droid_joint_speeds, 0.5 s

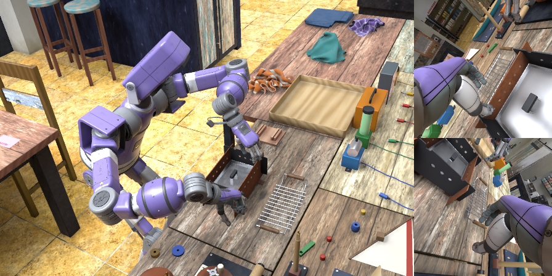R joints 109 52 -62 89 96 -66 -50, 611 -195 137, 31 -3 -95, 22 97 4, 48, tips 15 15 125, 24 78 126, 6 78 125, -10 40 66. L joints 134 40 -89 118 63 -80 54, 536 77 168, 11 18 -98, -92 39 -3, 48, tips 15 -15 124, 23 -78 125, 6 -78 125, -10 -40 66. Torso joints 323. Base. Camera 1078 -996 1153, -45 66 -60, 85 51 -8

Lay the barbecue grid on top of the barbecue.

[0.08, -0.81, -0.03, -1.15, 0.07, -0.18, -0.88, 0.50, 0.000, 0.000, 0.000, 0.000, 0.000, 0.000, 0.000, 0.000, 0.000, 0.000, 0.000, 0.000, -0.11, 0.21, 0.07, -0.38, 0.37, 0.54, -1.25, 0.50, 0.000, 0.000, 0.000, 0.000, 0.000, 0.000, 0.000, 0.000, 0.000, 0.000, 0.000, 0.000, 0.000, 0.000, 0.000, 0.000]
